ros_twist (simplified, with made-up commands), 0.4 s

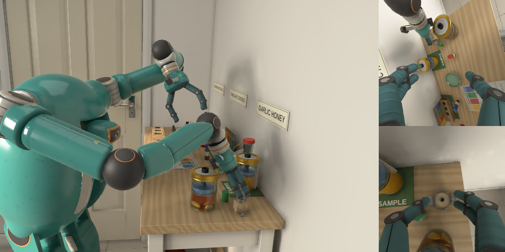R 599 20 71, 46 15 -87, 31 -95 0, 46, tips 0 -32 145, 12 31 147, -12 31 147. L 399 141 278, 48 -11 -87, -87 6 -49, 93, tips 0 56 146, 12 -55 147, -12 -55 147. Base. Camera 608 -835 466, -20 95 -23, 98 22 4

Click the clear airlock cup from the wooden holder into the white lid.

right_twist: {linear: {x: 0.000, y: 0.000, z: 0.000}, angular: {x: 0.00, y: 0.00, z: 0.00}}
right_gripper: {position: 0.035}
right_thumb: {thumb_x: 0.000, thumb_y: 0.013, thumb_z: -0.001}
right_index: {index_x: 0.000, index_y: -0.012, index_z: -0.001}
right_middle: {middle_x: 0.000, middle_y: -0.012, middle_z: -0.001}
left_twist: {linear: {x: 0.000, y: 0.000, z: 0.000}, angular: {x: 0.00, y: 0.00, z: 0.00}}
left_gripper: {position: 0.093}
left_thumb: {thumb_x: 0.000, thumb_y: 0.000, thumb_z: 0.000}
left_index: {index_x: 0.000, index_y: 0.000, index_z: 0.000}
left_middle: {middle_x: 0.000, middle_y: 0.000, middle_z: 0.000}
cmd_vel: {linear: {x: 0.000, y: 0.000}, angular: {z: 0.000}}
